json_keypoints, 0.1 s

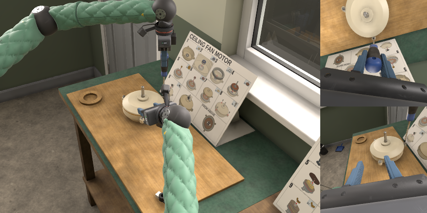R 735 -26 163, 2 91 -41, 100 -3 0, 52. L 895 138 227, 0 0 -100, 48 88 0, 32. Base. Camera 259 -941 936, 40 70 -60, 87 -50 0
{"right": {"points": [732.5, -136.0, 211.6, 699.6, -25.4, 162.8, 771.4, -27.2, 163.1]}, "left": {"points": [895.3, 138.4, 347.1, 908.1, 161.1, 227.1, 882.9, 115.5, 227.1]}, "base": [0.0, 0.0, 0.000]}

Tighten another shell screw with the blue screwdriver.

{"right": {"points": [732.5, -136.0, 211.8, 699.5, -25.4, 162.9, 771.3, -27.3, 163.1]}, "left": {"points": [896.2, 138.1, 344.7, 906.8, 156.8, 224.7, 885.5, 119.4, 224.7]}}
